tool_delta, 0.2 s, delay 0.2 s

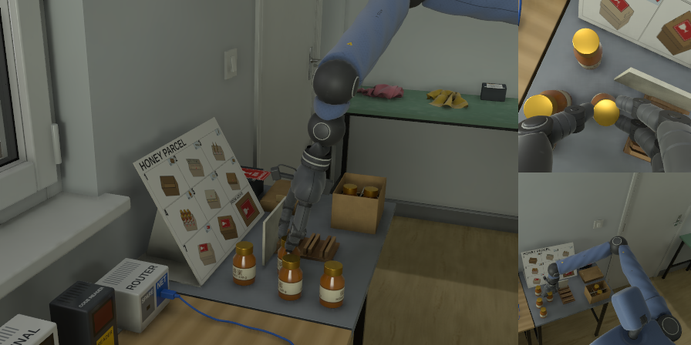R 79 568 1176, -24 97 6, 0 -6 100, 28, tips 0 -25 176, 15 25 178, -15 26 178. Base. Camera 661, 1 33 94, 100 -2 0

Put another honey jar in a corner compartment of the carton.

R507501476500500500485t500513496i500491498m500489497 B500500500
